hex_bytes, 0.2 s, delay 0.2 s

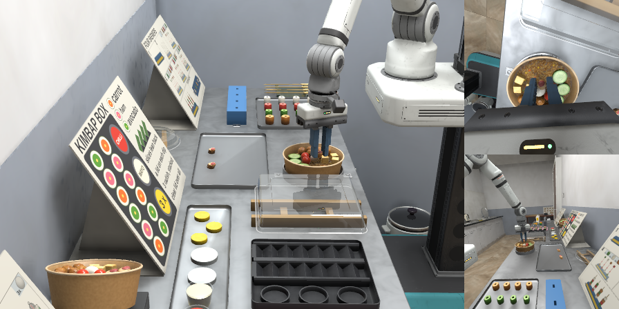R 210 584 1357, -1 100 0, -94 -1 -35, 17. Base. Camera 664, 0 40 92, 100 0 0

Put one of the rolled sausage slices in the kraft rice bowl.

7FF7FF8AE8007FE7F2DD3800800800
